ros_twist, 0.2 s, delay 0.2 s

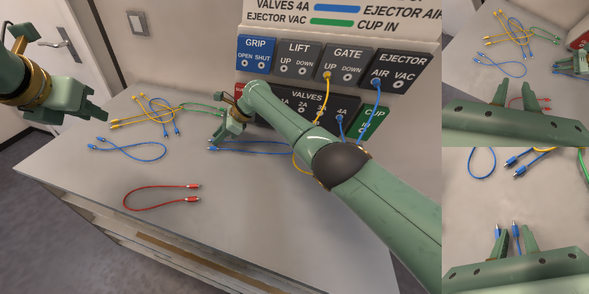R 659 17 840, 3 57 -82, 100 -6 -1, 28. L 504 270 1054, 58 -6 -82, -10 -100 0, 28. Base. Head 0 46. Camera 184 0 1286, 69 0 -72, 0 -100 0

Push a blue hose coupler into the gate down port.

right_twist: {linear: {x: -0.002, y: 0.000, z: 0.000}, angular: {x: 0.00, y: 0.00, z: 0.00}}
right_gripper: {position: 0.028}
left_twist: {linear: {x: 0.000, y: 0.000, z: 0.000}, angular: {x: 0.00, y: 0.00, z: 0.00}}
left_gripper: {position: 0.028}
cmd_vel: {linear: {x: 0.000, y: 0.000}, angular: {z: 0.00}}
head: {pan: 0.00, tilt: 0.00}
